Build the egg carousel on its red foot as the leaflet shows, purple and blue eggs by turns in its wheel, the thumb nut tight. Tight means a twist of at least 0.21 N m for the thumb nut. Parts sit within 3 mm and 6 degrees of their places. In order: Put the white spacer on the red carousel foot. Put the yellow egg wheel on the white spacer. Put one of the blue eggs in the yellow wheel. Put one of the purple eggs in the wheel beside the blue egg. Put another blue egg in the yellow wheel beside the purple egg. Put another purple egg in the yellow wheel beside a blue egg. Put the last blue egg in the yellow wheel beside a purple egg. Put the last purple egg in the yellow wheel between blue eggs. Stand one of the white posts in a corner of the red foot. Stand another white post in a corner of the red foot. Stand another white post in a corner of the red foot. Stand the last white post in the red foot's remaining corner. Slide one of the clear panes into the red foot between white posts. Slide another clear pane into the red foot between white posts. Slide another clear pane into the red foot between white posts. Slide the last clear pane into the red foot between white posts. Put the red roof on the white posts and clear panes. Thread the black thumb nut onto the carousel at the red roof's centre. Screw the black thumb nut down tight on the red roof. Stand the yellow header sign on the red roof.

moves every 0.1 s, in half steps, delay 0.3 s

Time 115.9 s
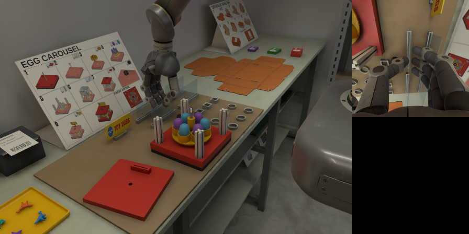C529 R482606472492600506419490557004t500485676i530512678m500512678r470513678e544473419

Rt500503499i500498499m500498499r500499500
Rt500509496i500495498m500495497r500498498
Rt500515494i500493498m500493497r500495497
Rt500516493i500492497m500492497r500494497
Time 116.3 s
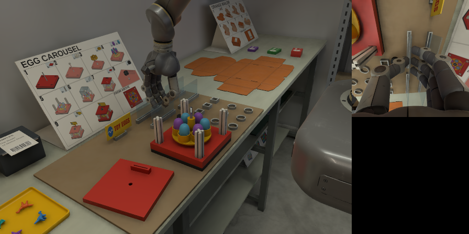C529 R482606472492600506419490557000t500486676i530510678m500510679r470510679e544473419

R500496500
R500476500500502500500t500514493
R500450498500508500500m500491496r500493497
R501422490498522500500
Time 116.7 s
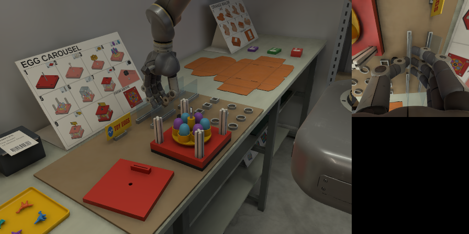C529 R482606472492600506419490557000t500488676i530509678m500509678r470510678e544473419

R505406478498538498500
R510400461498550498500
R511402443496556498500
R516412427496562498500
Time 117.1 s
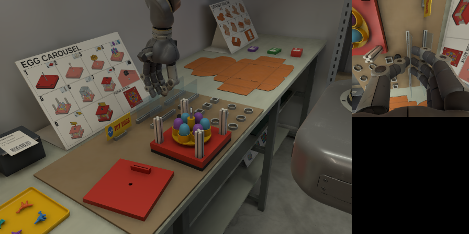C529 R482593471493600506426490567000t500488676i530509678m500509678r470510678e545467414

R519424415498564496500
R520434405498566496500e519444415
R520442401498568498500
R524454396498566498500
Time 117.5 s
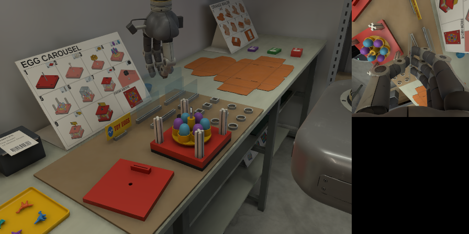C529 R486573458496600507462492592000t500488676i530509678m500509678r470510678e547451398

R523470392500564498500
R523500392500562498500
R522530404500558498500
R514556435500546498500
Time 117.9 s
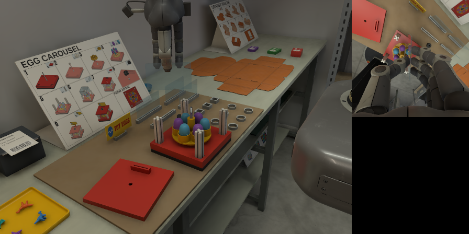C529 R490561435500600508511492599000t500488676i530509678m500509678r470510678e552439378

R506566466500536498500
R503556486500524498500
R502538494500514500500
R502516498500506500500
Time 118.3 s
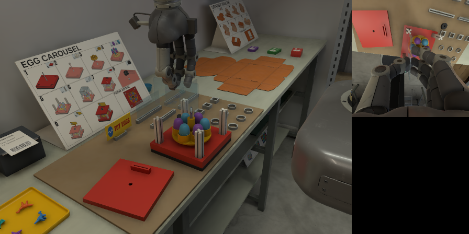C529 R494569418504600508549491587000t500488676i530509678m500509678r470510678e553436368

R500504500500502500500
hold
R500500500
hold
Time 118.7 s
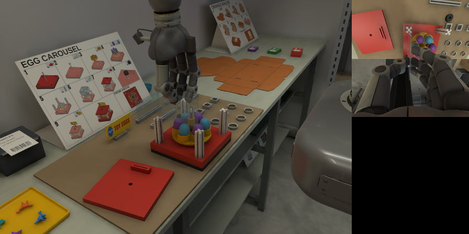C529 R495576417506600507557491581000t500488676i530509678m500509678r470510678e549438371

hold
R500508500502500500500
R500518498502502500500
R500526498502502500500
R500534500
R502548500
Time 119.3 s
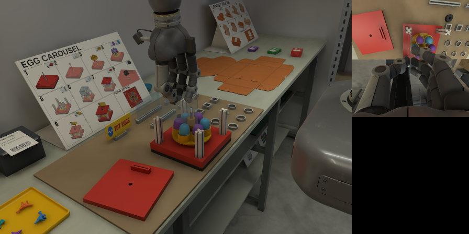C529 R495577417506600508557490581000t500488676i530509678m500509678r470510678e548438371

R502558502
R500560500
R500556500
R500542500
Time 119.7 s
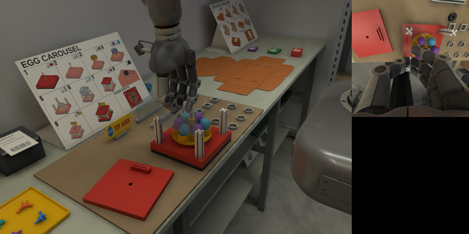C529 R495585417506599509558489581000t500488676i530509678m500509678r470510678e543441374

R500526500
R502512500
hold
hold
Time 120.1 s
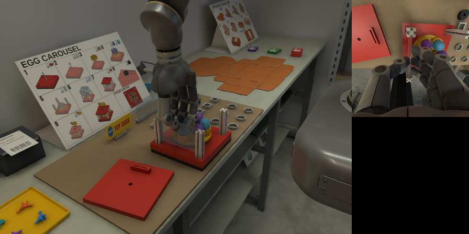C529 R495597417506599509558489581000t500488676i530509678m500509678r470510678e536446379

hold
Rt500510496i500494498m500494498r500495498
Rt500503498i500498499m500498499r500498499
Rt500499500i500501500m500501500r500501500
Rt500498500i500502500m500502500r500502500
Rt500497500i500503500m500503500r500503500
Rt500496500i500504500m500504500r500504500
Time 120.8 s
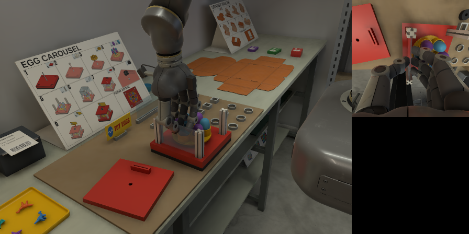C529 R495598417506599509558489581000t500487676i530510678m500510678r470510678e535447380

Rt500495500i500506500m500505500r500505500
Rt500497500r500503500
hold
Ri500501500
R500496500
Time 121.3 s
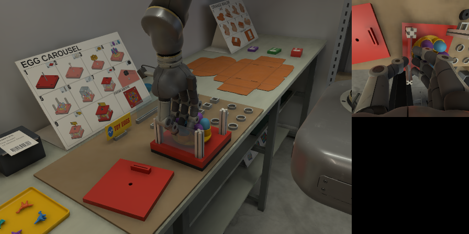C529 R495598417506599509558489581008t500483676i530514678m500514678r470515678e535447380

R498474502500494500500
R496452508498484500500
R486444539498466500500e541486514
R472454574496448500500
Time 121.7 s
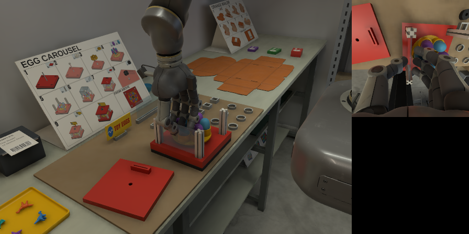C529 R495598417506599509558489581011t500482676i530517678m500516678r470516678e535447380

R464480594496438500500
R460508599496432500500
R462520597498430500500
R464524596498432502500
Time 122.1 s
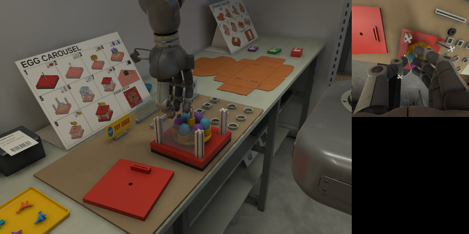C529 R492587425503600509536491593011t500482676i530517678m500516678r470516678e543444382

R466524594500432502500
R465524590502432502500
R467522582502440502500
R470520572502450502500
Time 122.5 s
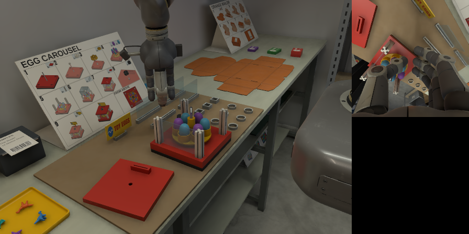C529 R483590446499600507485493599011t500482676i530517678m500516678r470516678e542454399

R476516564502456504500
R477514557502462504500
R479514555504468502500
R479514551504470502500
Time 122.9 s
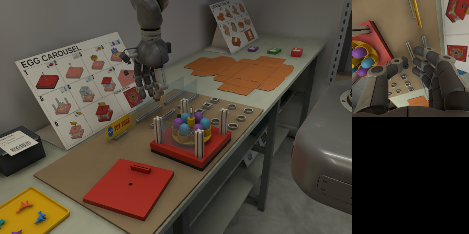C529 R476595465496600506443493582011t500482676i530517678m500516678r470516678e542467413

R481512545502476502500
R488508533502484502500
R495504518502492500500
hold
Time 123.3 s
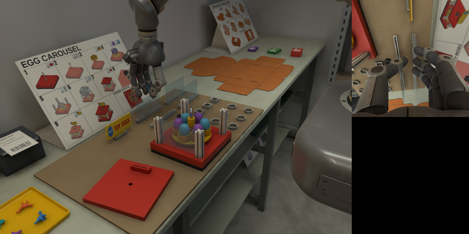C529 R471598477493600506423491564011t500482676i530517678m500516678r470516678e541477420

hold
R500500500500500502500
hold
hold
